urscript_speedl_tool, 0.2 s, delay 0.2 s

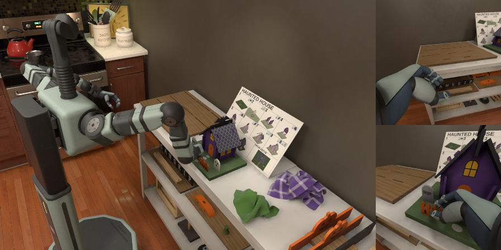R 41 900 1163, -34 70 63, 85 -5 52, 1, tips 14 35 104, 19 49 105, 4 49 104, -10 55 102. L -407 862 1527, 49 70 -51, -72 0 -69, 26, tips 13 -20 104, 18 -58 105, 4 -59 105, -10 -59 102. Base. Camera 943, 2 54 84, 100 -3 0

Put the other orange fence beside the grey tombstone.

speedl(in_tool([0.000, 0.000, 0.000, 0.00, 0.00, 0.00]), a=5) # right
rq_move(242) # right
set_thumb([0.000, 0.000, 0.000]) # right
set_index([0.000, 0.000, 0.000]) # right
set_middle([0.000, 0.006, 0.001]) # right
set_ring([0.001, 0.007, -0.002]) # right
speedl(in_tool([0.000, 0.000, 0.000, 0.00, 0.00, 0.00]), a=5) # left
rq_move(172) # left
set_thumb([0.000, 0.000, 0.000]) # left
set_index([0.000, 0.000, 0.000]) # left
set_middle([0.000, 0.000, 0.000]) # left
set_ring([0.000, 0.000, 0.000]) # left
set_base([0.000, 0.000, 0.00])
